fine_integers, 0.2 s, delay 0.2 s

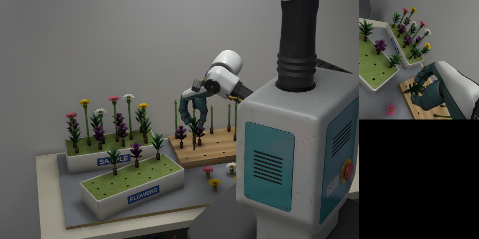R 484 -394 186, 0 0 -100, 99 -11 0, 28, tips 15 24 124, 24 67 125, 7 67 125, -10 41 57, -22 42 51. Base. Camera -402 876 989, 53 -72 -46, -81 -58 -2
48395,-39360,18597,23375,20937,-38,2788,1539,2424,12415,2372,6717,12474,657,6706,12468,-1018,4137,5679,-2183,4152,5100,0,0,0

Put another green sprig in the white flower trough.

50458,-31903,18943,19825,24369,-15,1323,1574,3422,12152,2324,6256,12356,631,6203,12308,-1046,4157,5672,-2136,4113,5145,-4,15,1
